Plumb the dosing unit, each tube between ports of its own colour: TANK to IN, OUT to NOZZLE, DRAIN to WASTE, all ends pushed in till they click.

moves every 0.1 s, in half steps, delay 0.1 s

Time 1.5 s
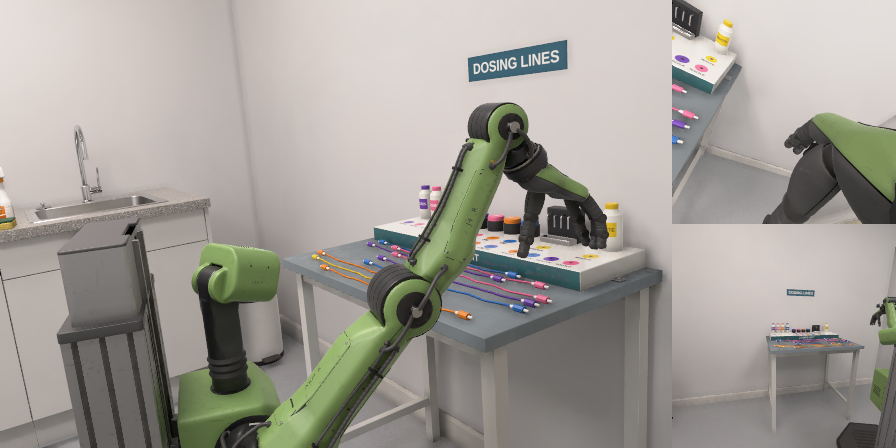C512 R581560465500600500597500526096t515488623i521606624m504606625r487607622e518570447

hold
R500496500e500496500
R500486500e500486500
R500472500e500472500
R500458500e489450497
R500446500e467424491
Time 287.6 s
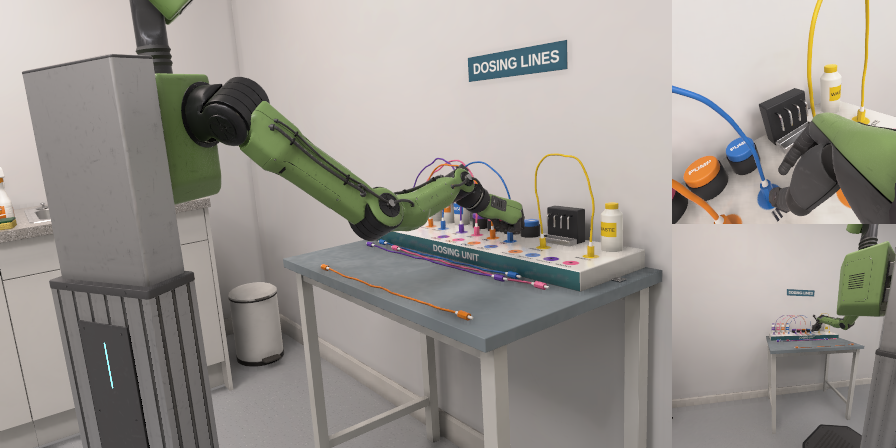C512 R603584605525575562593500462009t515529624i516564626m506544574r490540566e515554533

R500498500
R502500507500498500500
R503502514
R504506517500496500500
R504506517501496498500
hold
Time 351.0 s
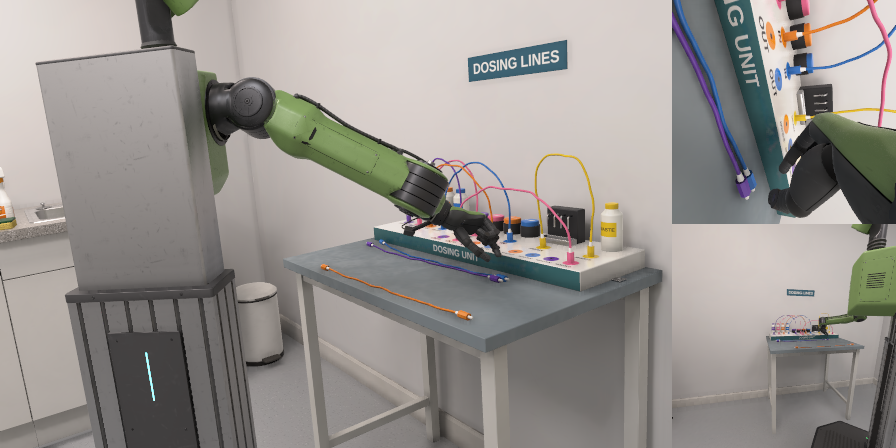C512 R583593569543571444582496557011t515528624i515566626m506543574r490540566e533541510

R504532495
hold
R500500500500500500500
hold
hold
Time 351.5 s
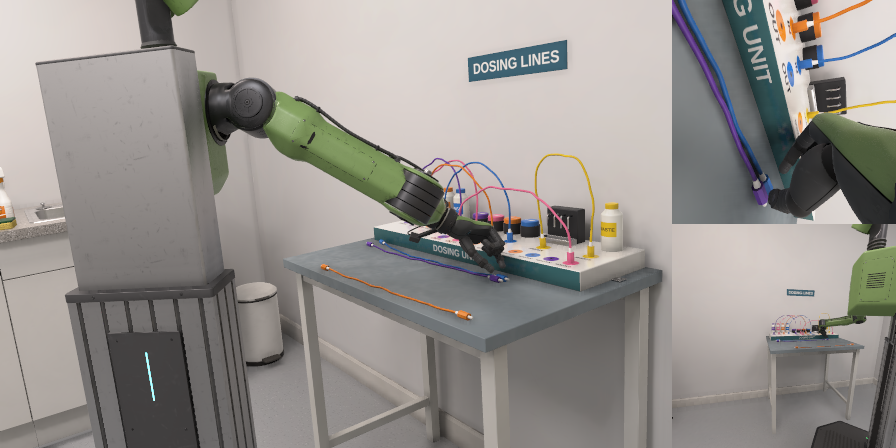C512 R584597568541573445582497557011t515528624i515566626m506543574r490540566e532543509

hold
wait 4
R477486511501492498500
R450472523504484498500
R419460535507472501500
R395456541510464504500
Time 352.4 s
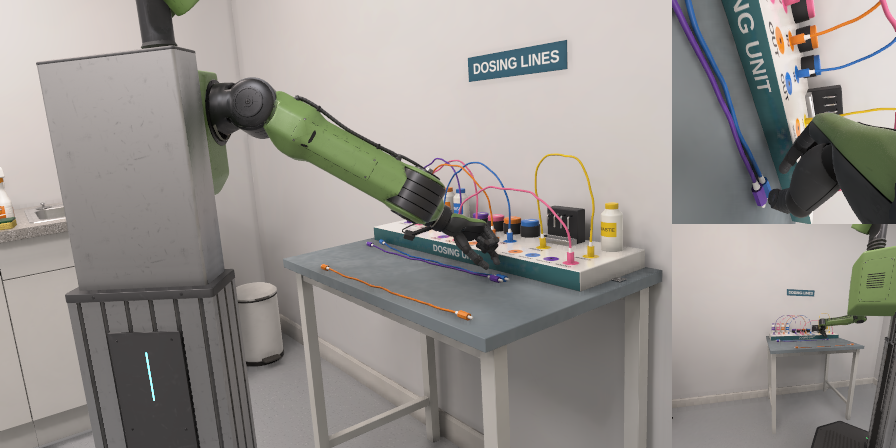C512 R578593571546574450577495563011t515528624i515566626m506543574r490540566e533540507

R384462550515456508500
R385474558518452513500
R392486568521450516500
R400494572522450517500
R398494573524450518500
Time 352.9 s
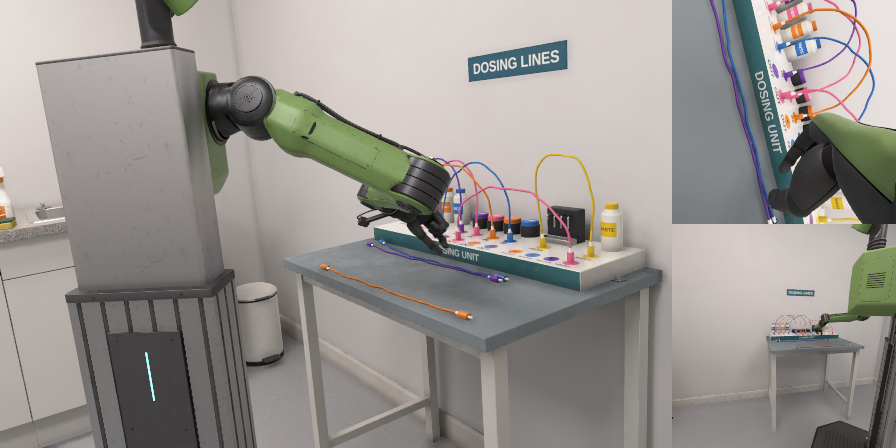C512 R550586587553583482547489588011t515528624i515566626m506543574r490540566e534538503

R393490571525450517500
R385484564525452517500
R382482556525456514500
R384484550526458513500
R392488544528460511500
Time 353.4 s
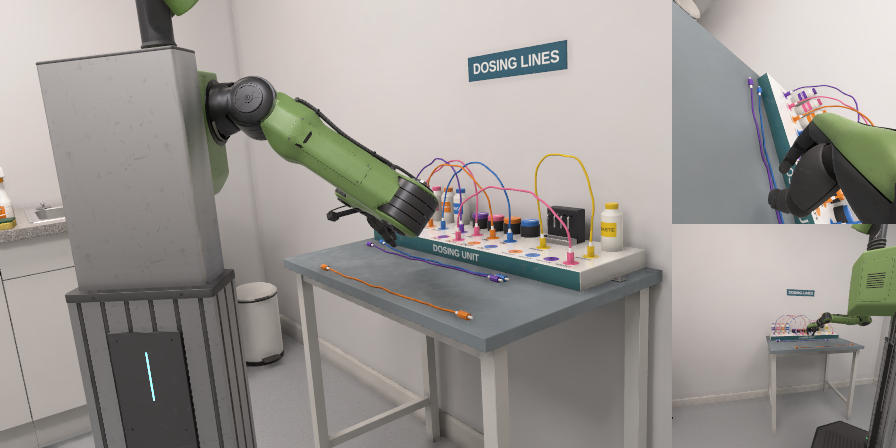C512 R522583604541589520511473596011t515528624i515566626m506543574r490540566e523552501

R413490535526468510500
R438492525523478507500
R467496516513488503500
hold
R499502502502498501500
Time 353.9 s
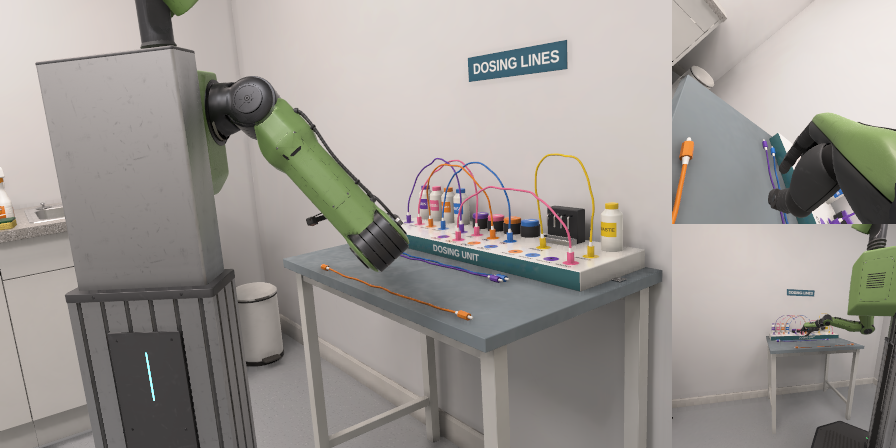C512 R505580612530585543493457590011t515528624i515566626m506543574r490540566e512561499

hold
hold
hold
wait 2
R500502500
hold
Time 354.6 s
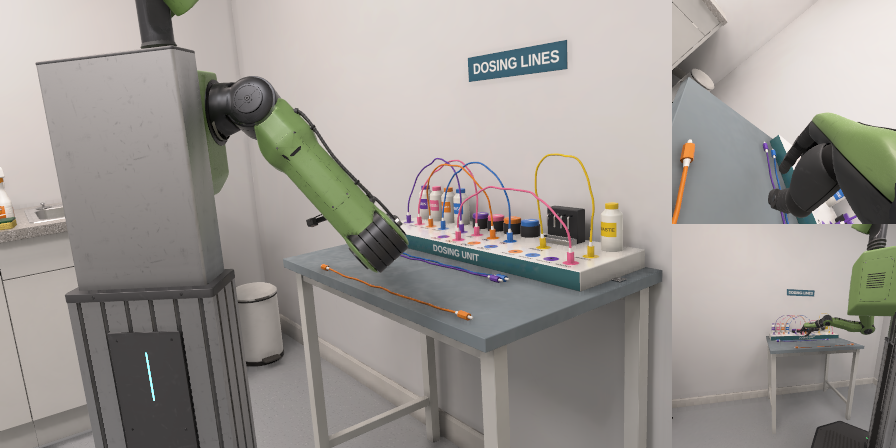C512 R505581612529585544493457590011t515528624i515566626m506543574r490540566e513560499

hold
hold
R518502495493508499500
R540504488484518497500
R569506479477530496500
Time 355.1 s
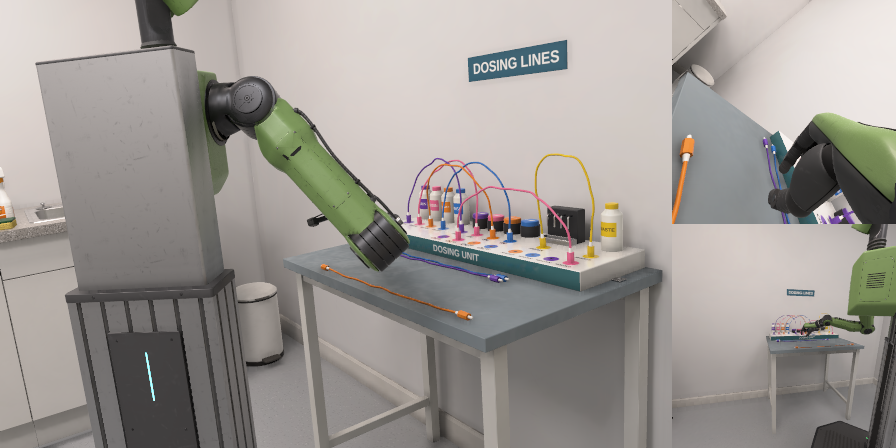C512 R509581611532587537497461592011t515528624i515566626m506543574r490540566e515559500

R592506469474540493500
R604508461473544492500
R608510456474548490500
R607510451475548489500
R604510445477548487500
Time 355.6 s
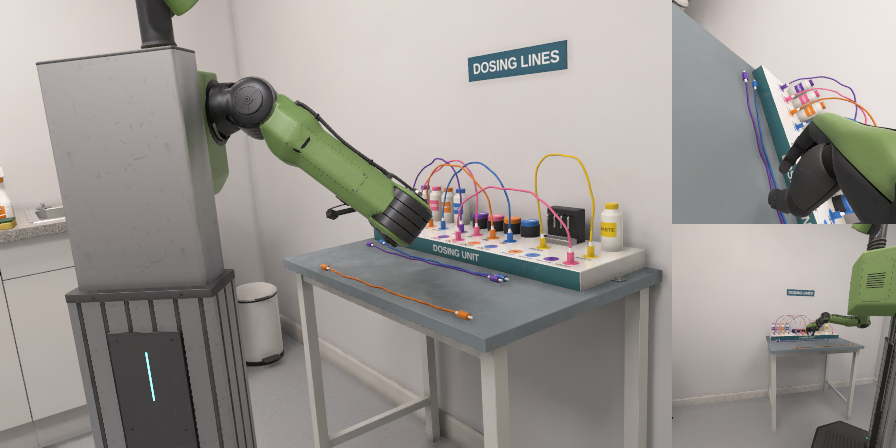C512 R534584599546589502532481593011t515528624i515566626m506543574r490540566e527548504

R601508440477548487500
R598506437478548486500
R598504437478548486500
R601506440479548487500
R606512444481546488500
